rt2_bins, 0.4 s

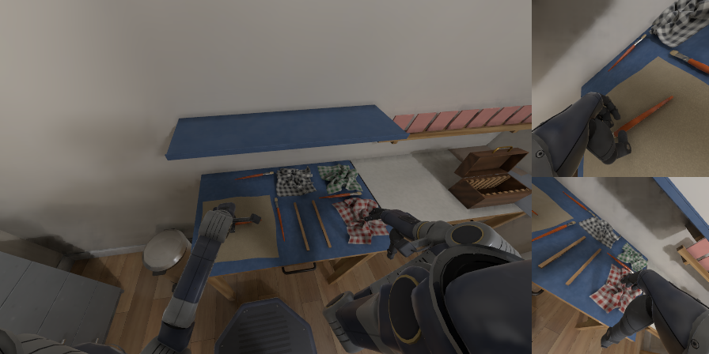R 277 -385 921, 0 0 -100, 100 0 0, 96, tips 15 -12 123, 21 106 124, 4 106 125, -13 107 122, -28 104 102. L 441 67 816, 0 0 -100, -100 1 0, 11, tips 18 -28 107, 18 -66 108, 6 -44 74, -10 -40 66, -22 -40 59. Base. Head -9 49. Camera 109 -12 1442, 65 -10 -75, -15 -99 0

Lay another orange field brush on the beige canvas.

0 128 128 128 128 128 128 0 128 128 128 128 128 128 128 128 128 128 128 128 128 128 128 129 128 135 128 128 128 225 128 128 128 128 128 128 128 128 128 128 128 128 128 128 128 128 128 128 128 128
